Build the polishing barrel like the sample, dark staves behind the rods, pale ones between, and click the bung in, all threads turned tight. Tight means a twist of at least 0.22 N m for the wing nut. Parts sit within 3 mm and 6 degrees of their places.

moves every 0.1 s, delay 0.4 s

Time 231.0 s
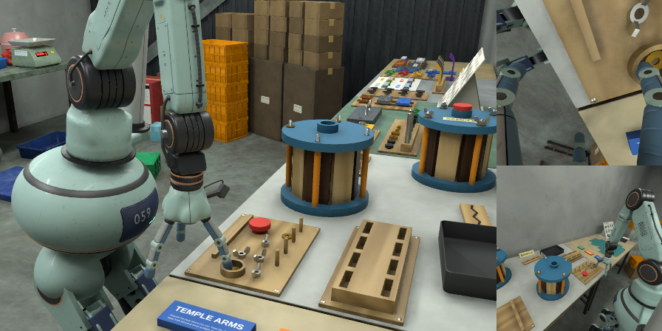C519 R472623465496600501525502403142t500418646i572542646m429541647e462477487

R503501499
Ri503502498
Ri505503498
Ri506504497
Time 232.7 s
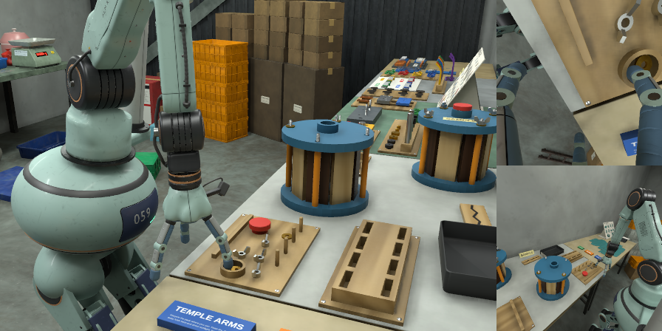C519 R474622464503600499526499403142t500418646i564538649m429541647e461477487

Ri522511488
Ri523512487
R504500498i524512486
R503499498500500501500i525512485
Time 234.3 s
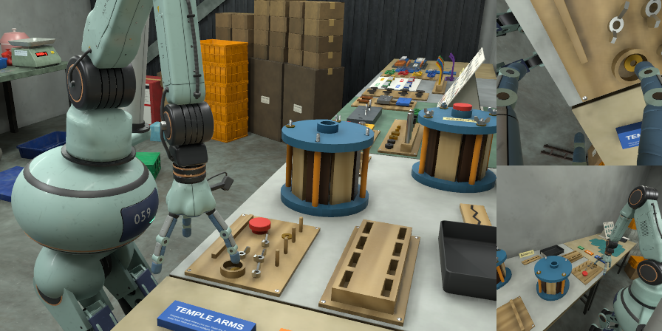C519 R476619463500600500525500403142t500418646i573542646m429541647e460475489

R497498501501500504500
R496499501501500505500
R495499501502500506500
R495501501502500505500
R496503500501500503500
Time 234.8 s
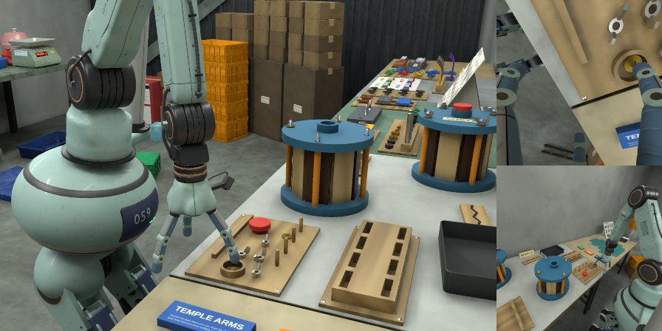C519 R476618464499600501525501403142t500418646i572541647m429541647e460475489

R497504501
R497505501
R498506501
R498506500499500498500
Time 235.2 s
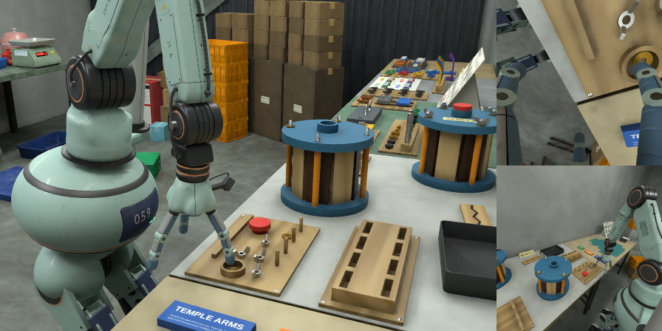C519 R473618464491600503525505403142t500418646i572541647m429541647e461476489

R499506500499500497500i499499500
R499506501499500496500i498499500
R500505501499500495500
R501504500499500496500i497498501
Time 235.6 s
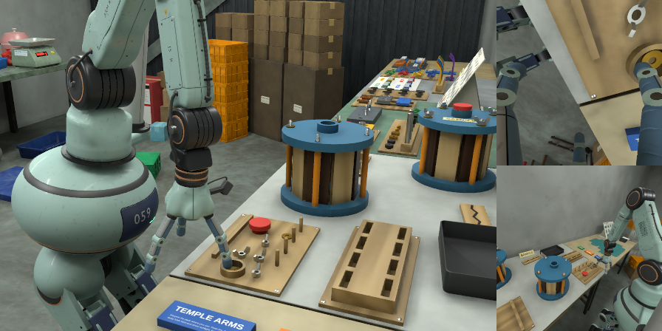C519 R472621465491600503525505403142t500418646i572542646m429541647e462477487

R502503499499500497500i497498502
R503503499499500497500
R504502499
R503502499500500499500i498499501
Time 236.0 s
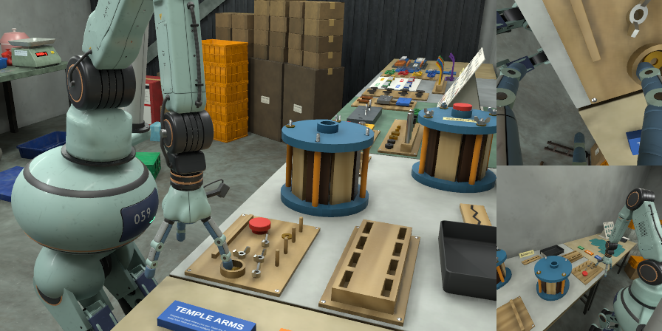C519 R472623465498600501525502403142t500418646i572542646m429541647e461477486

R503502499i500499500
R503502499i501500500
Ri502501499
R501501500i504502498
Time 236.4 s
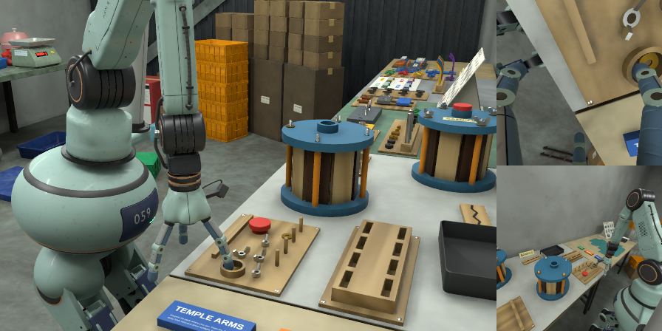C519 R474623464502600500525499403142t500418646i569540647m429541647e461477486

R501501500i505503498
R501500500i505503498
R500498500
R500497500
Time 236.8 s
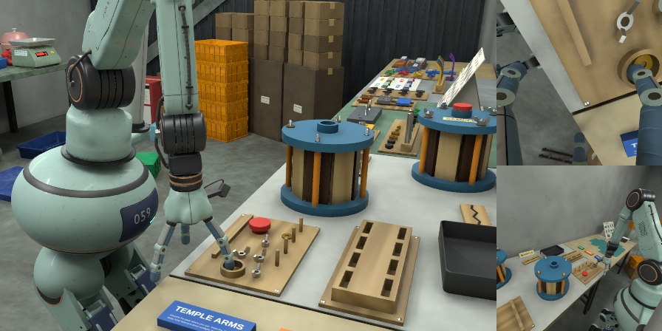C519 R475623464503600500525499403142t500418646i567538648m429541647e461477486

R500497500i499500500
R501496500
R501496499
R501497499
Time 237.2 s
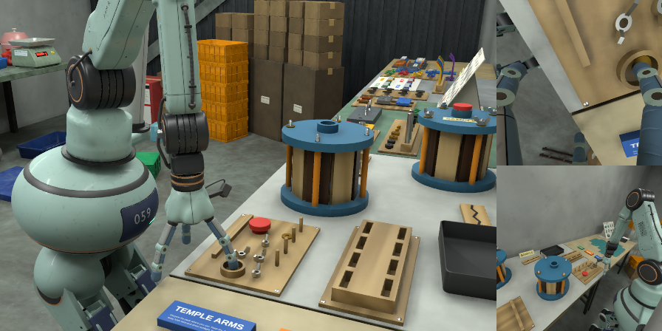C519 R475623464502600500525499403142t500418646i572542646m429541647e461477487

R501497500
R502497500
R502497500
hold
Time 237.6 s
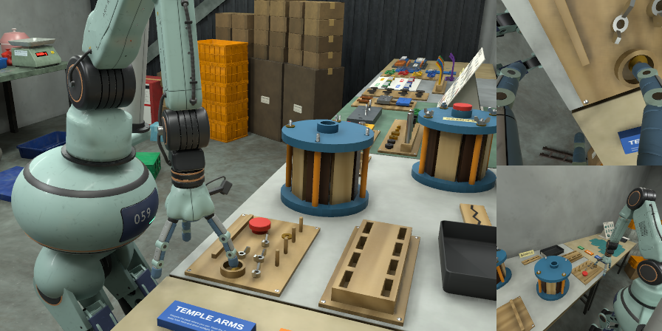C519 R475621464502600500525499403142t500418646i571541646m429541647e461476487

R501499499
hold
hold
hold
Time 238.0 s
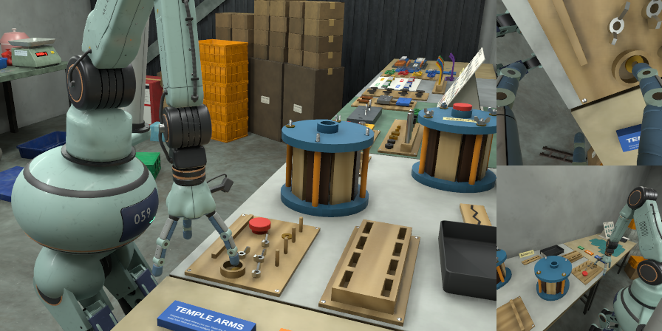C519 R476620464502600500525500403142t500418646i571541646m429541647e460475488

R499498502501500503500
R496495502502500507500
R494495501502500508500
R493498500502500507500
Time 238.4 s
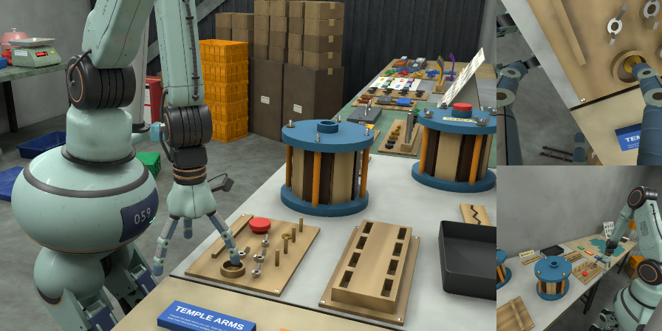C519 R476620463502600500525500403142t500418646i571541646m429541647e460475489

R495502501
R496506501500500500500
R496508501499500498500
R496508501499500498500
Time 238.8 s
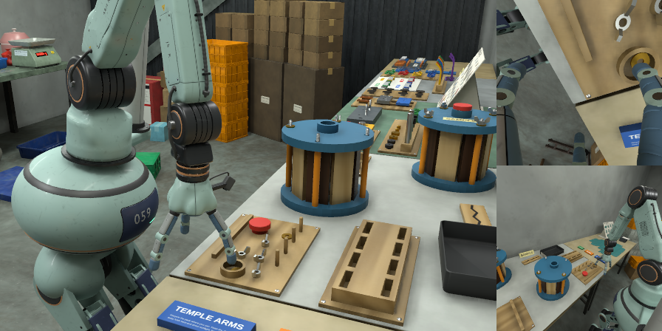C519 R474618464493600502525504403142t500418646i571541646m429541647e460475490

R498507501499500498500
R499505500499500498500i499499501
R500504500499500498500
R501503500500500498500
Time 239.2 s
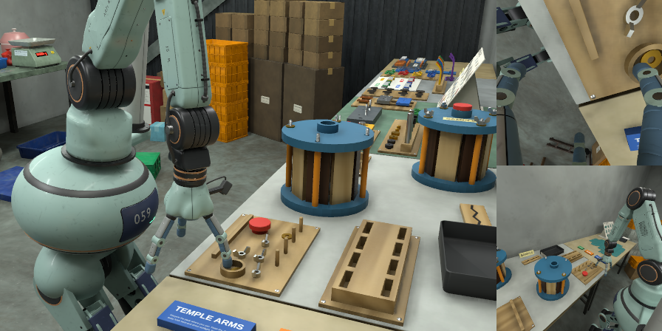C519 R472621464493600502525504403142t500418646i571542646m429541647e461476488

R502502500500500497500i497498501
R503502499499500497500i498498501
R504501499499500498500i499499501
R504500499500500498500
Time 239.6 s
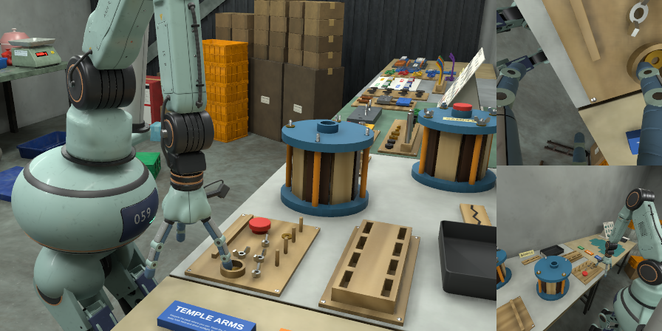C519 R472623464496600501525502403142t500418646i572542646m429541647e462477486

R503500499
R502501499500500500500i504502498
Ri505503498
Ri507504497
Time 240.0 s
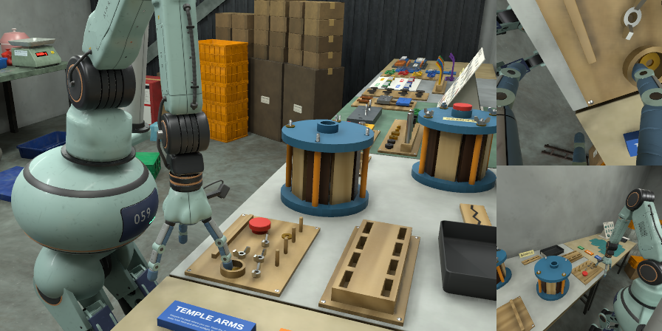C519 R474623464500600500525500403142t500418646i567539648m429541647e462477486

hold
Ri509505496
Ri510505495
R502501499499500499500i511506495
R503501499499500498500i512506494
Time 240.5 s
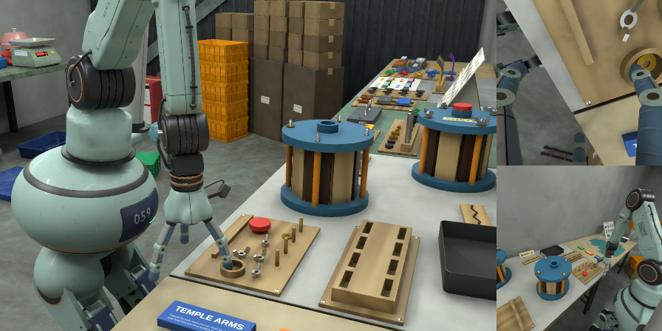C519 R474623464501600500525500403142t500418646i566538649m429541647e462478486

R503500499499500498500i513507494
R503499499500500498500i515508493
R503498499i516509492
R503497499i517510491
R503497499i519510491
